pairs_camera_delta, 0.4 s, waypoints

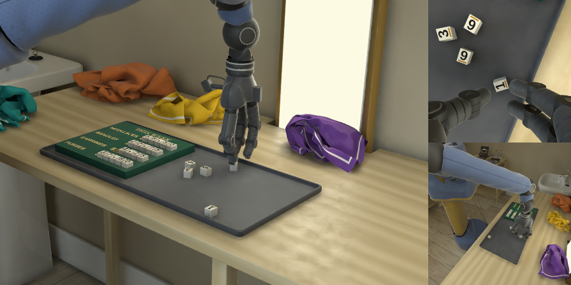R 51 19 1561, -2 93 36, 44 -32 84, 22, tips 0 -23 177, 15 22 178, -15 21 178. Base. Camera 629, 2 -93 -36

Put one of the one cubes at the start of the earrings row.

position x=-1 y=+17 z=+7 grip=+3 thumb thumb_x=+0 thumb_y=-2 thumb_z=+0 index index_x=+0 index_y=+2 index_z=+0 middle middle_x=+0 middle_y=+2 middle_z=+0 | base forward=+0 left=+0 turn_left=+0.0
